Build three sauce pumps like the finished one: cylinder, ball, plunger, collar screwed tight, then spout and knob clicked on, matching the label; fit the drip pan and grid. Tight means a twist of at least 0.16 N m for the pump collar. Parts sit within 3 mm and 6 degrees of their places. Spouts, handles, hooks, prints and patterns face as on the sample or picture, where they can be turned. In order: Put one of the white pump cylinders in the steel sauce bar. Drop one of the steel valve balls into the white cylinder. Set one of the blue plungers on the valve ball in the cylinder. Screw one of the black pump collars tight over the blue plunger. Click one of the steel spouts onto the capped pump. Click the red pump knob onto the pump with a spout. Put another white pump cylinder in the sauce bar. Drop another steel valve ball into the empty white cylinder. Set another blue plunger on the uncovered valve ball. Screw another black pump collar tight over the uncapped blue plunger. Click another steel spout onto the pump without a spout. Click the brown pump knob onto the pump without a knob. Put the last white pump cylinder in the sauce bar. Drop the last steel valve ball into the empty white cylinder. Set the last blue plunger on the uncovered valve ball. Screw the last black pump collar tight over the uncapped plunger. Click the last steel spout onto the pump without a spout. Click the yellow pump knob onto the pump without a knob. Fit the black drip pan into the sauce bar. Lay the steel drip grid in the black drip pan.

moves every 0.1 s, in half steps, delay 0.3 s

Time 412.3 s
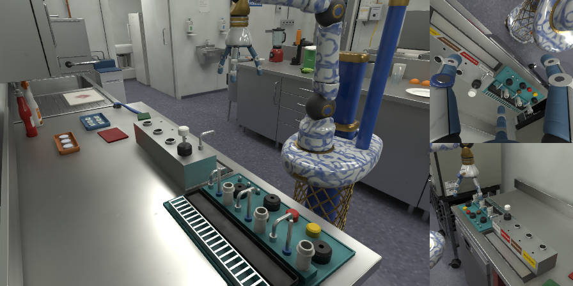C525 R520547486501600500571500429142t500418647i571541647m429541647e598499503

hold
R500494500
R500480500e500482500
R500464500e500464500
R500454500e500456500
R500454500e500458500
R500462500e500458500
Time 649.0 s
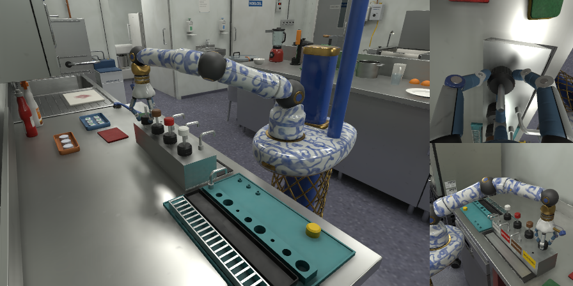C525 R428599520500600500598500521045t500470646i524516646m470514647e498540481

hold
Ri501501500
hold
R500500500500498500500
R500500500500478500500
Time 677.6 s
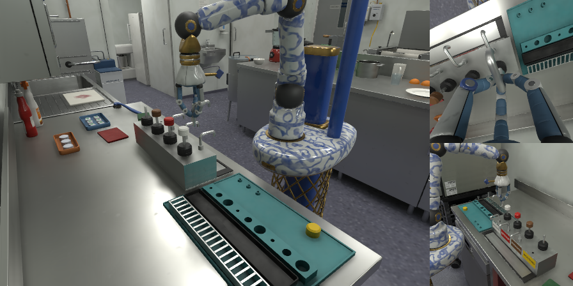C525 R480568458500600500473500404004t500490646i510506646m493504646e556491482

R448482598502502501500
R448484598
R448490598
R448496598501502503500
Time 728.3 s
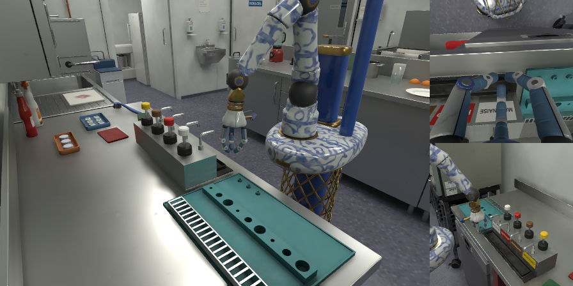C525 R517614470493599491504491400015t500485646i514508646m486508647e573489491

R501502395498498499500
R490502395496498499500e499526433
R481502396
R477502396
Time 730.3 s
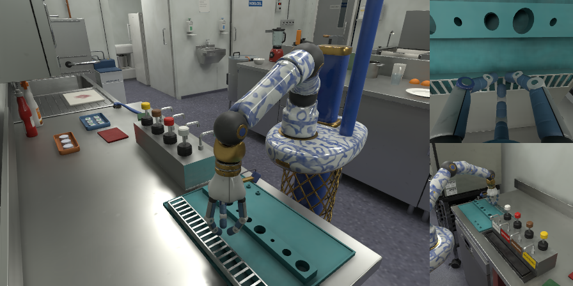C525 R505619376494599487508488401015t500485646i514508646m487508647e561530440

hold
hold
R498510499
R496520499
R496522499
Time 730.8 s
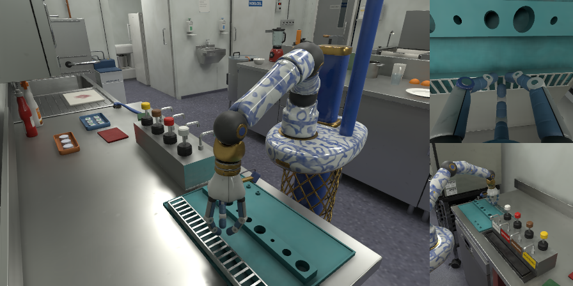C525 R505618376494599486508487401015t500485646i514508646m487508647e562529440

R498520499
R500518500
R500516500
hold
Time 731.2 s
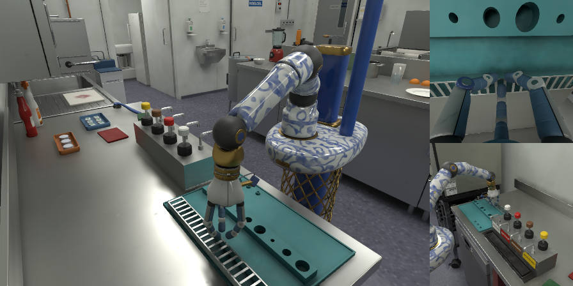C525 R505622375494599486508487401015t500485646i514508646m487508647e560531440

R500504500m499500500
Rt500502500i498499500m502499500
Rt500504500i496498500m504498500
hold
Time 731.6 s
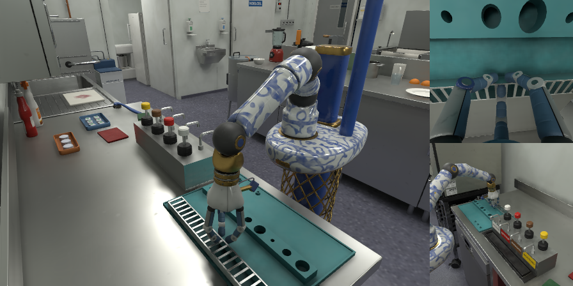C525 R504625375494599486508487401014t500485646i514508646m487507646e560532439

Rt500504500i496498500m502499500
Rt500504500i496498500m500500499
Rt500504500i496498500
Rt500504500i496498500
Rt500505500i495498500
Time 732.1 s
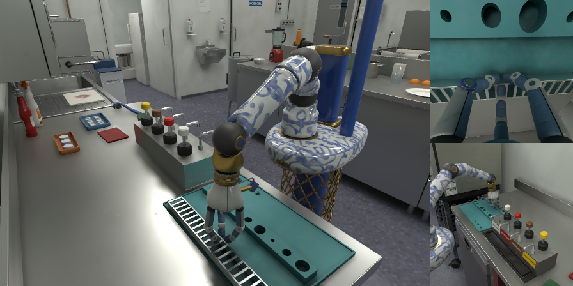C525 R504625375494599486508487401007t500489646i510506646m488507647e560532439

Rt500504498i494497497m506497498
Rt500514491i482489486m519489488
Rt500519487i476486479m525486482
Rt500518488
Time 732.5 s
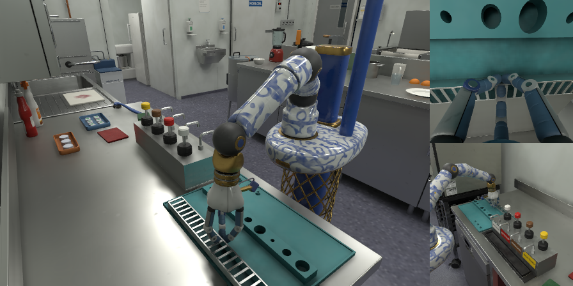C525 R505625375494599486508487401003t500493647i506504647m488507646e560532439

Rt500518489i477486481m524487483
Ri476486481m524486483
Rt500519488i475486480m525486482
Ri475486479m525486481
Rt500520487i474485479m526486481
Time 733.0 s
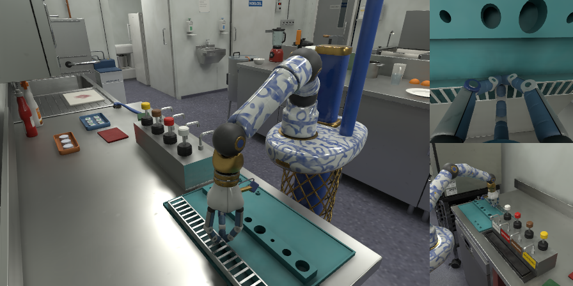C525 R504625375494599486509487401000t500494645i505503646m490505646e560533439

Ri474485478m526485480
Rt500521486i473485477m527485479
hold
R500496500t500522485i472484476m528484478
Ri472484475m528484477
Ri471484474m529484476
Rt500523484i471483473
Ri470483472m530483475
R503496503t500524483i469483472m531483474
R510494508i469482471
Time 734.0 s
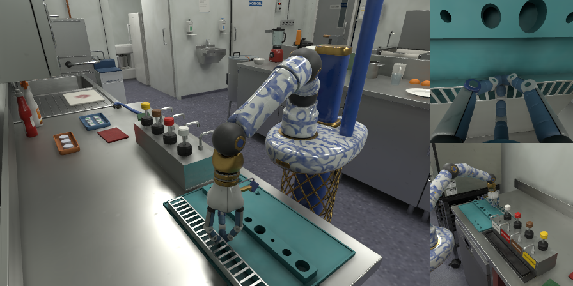C525 R505625375494599486509487401000t500494645i505503646m490505645e560533439

R513488510t500525482m531482473
R513482510
R509468506
R504452501
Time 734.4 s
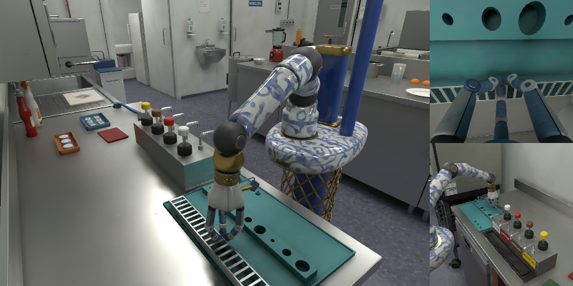C525 R506624376494599486508487401000t500495645i505503646m490505645e562530440

R501448503
R499456502
R500470500
R500486500
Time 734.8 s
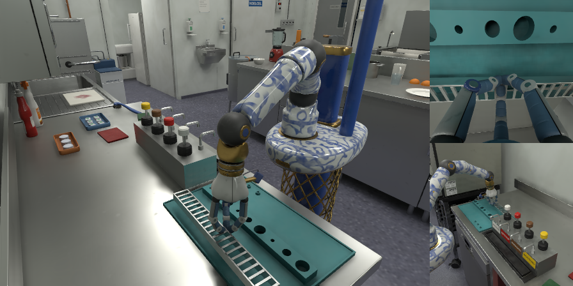C525 R507617377494599486508487401000t500495645i505503646m490505645e563525442

hold
hold
hold
hold
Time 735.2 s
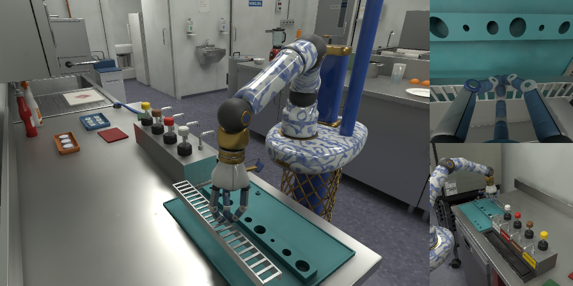C525 R507612377494599486508487401000t500495645i505503646m490505645e563524443

hold
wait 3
R518500516
R539500533e537464515
R563498548e554448526
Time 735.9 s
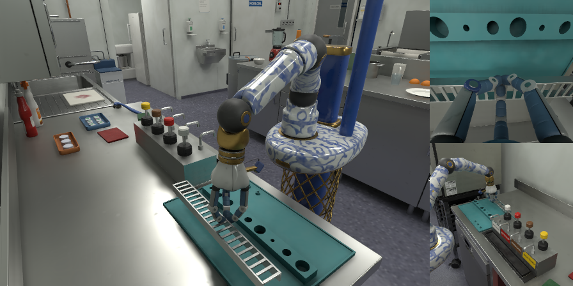C525 R507612377494599486508487401000t500495645i505503646m490505645e563524443

R577498561502498501500
R583500567
R585500568502498501500
R585500568502498501500
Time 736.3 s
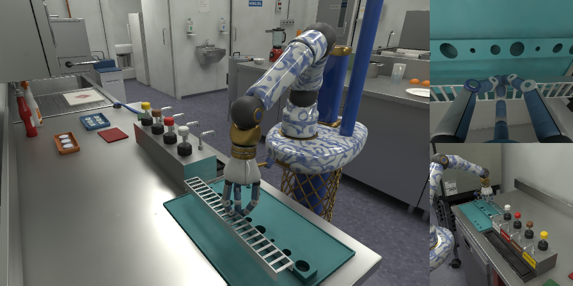C525 R519612387494599486509486401000t500495645i505503646m490505645e573514449

R584500570
R584500570503498499500e543460554
R580502570503496499500
R563502579
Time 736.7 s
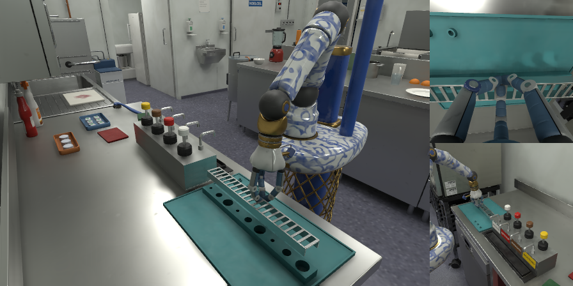C525 R537613402493599486510487401000t500495645i505503646m490505645e583502461

R538500590
R501500595
R470500593
R451500592502500501500
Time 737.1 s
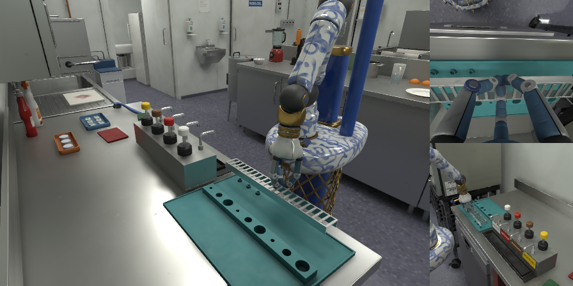C525 R549613419493599486511487402000t500495645i505503646m490505645e588494475

R445500590
R443500589
R442500591
R442500591
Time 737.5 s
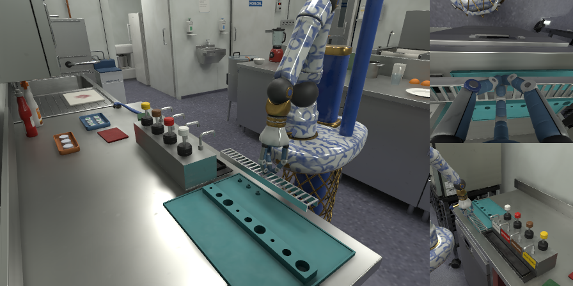C525 R541613439493599486511487402000t500495645i505503646m490505645e582490486

R441500589
R439500588
R439502588
R439502588
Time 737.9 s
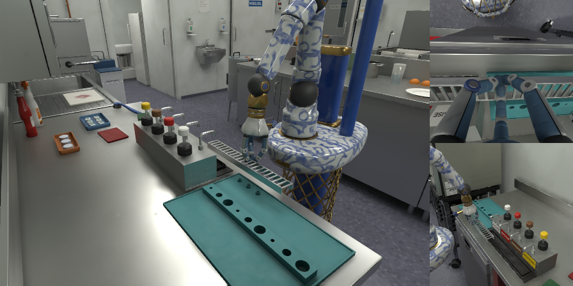C525 R528614459494599486511487401000t500495645i505503646m490505645e577488493

R437502589e466508489
R435502588501500503500
R436502586
R438502587
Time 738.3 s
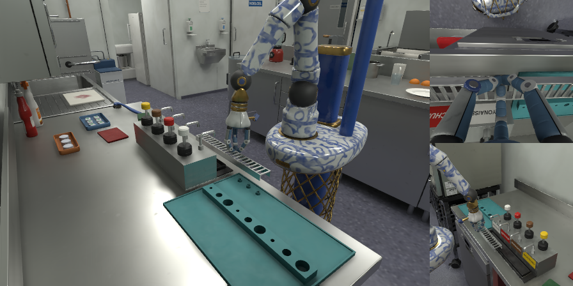C525 R515614478494599486511487401000t500495645i505503646m490505645e571489494

R438502587
R437500583
R438500576
R450498560
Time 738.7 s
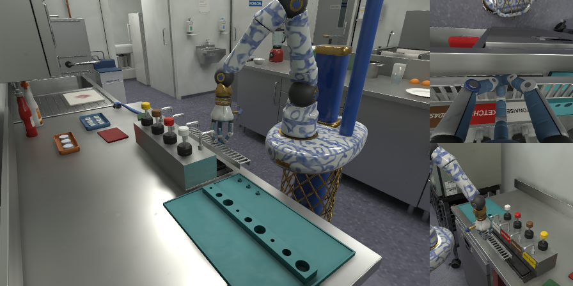C525 R502615497494599486512487402000t500495645i505503646m490505645e559493492

R467498541e468516498
R484498519e484510496
hold
R500498500
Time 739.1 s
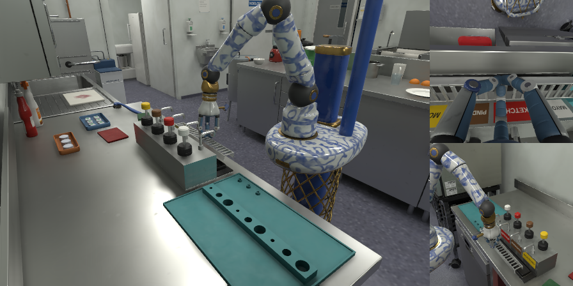C525 R491615510494599487512487402000t500495645i505503646m490505645e549497493

hold
hold
hold
hold
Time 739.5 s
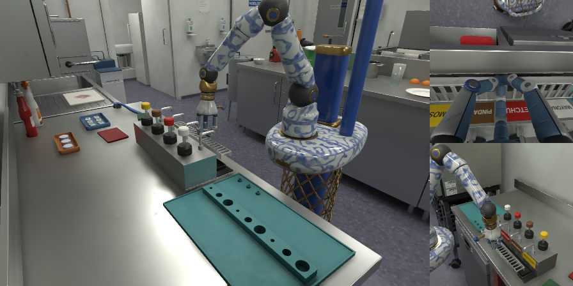C525 R490615511493599487512488401000t500495645i505503646m490505645e548498493

R488500491504500495500
R475502482509500488500
R466506476513500484500
R465510475513500484500
R474514483506500490500
R488516491502500494500
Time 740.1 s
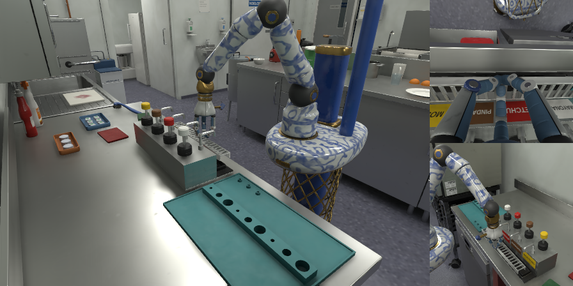C525 R487616508499600492511492401000t500495645i505503646m490505645e543502487

R493510495
R491504494499500502500
R495506496497500507500
R502508501494500509500
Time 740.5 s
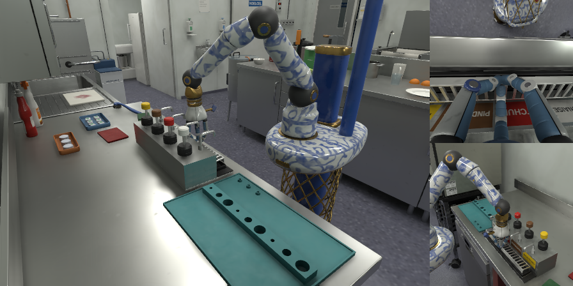C525 R482619505507600497511496401000t500495645i505503646m490505645e538507483

R503510503495500507500
R503512503499500504500
R504508501
hold
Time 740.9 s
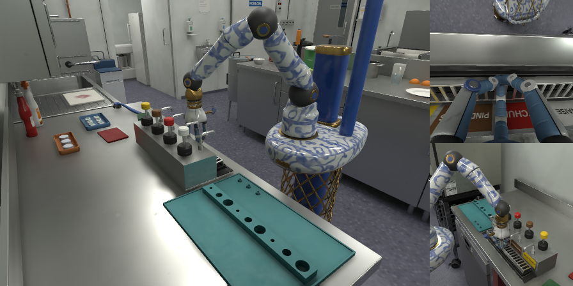C525 R482621504503600494511494401000t500495645i505503646m490505645e538507485

hold
Rt500524483m531483474
R499498502t500515489i478487481m523488483
Rt500498498i497498495m506497495
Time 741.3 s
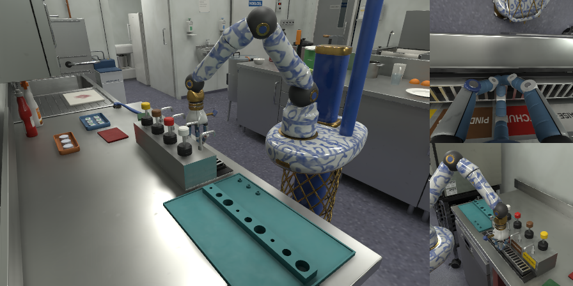C525 R482622505502600494511494401000t500495645i505503646m490505645e538507485

Rt500486501i512507500m493505500
R500498500499502508500t500485501i513508501m491506501
R501496498497506514500t500487502m491507502
R504498500497506514500t500491502m492506502
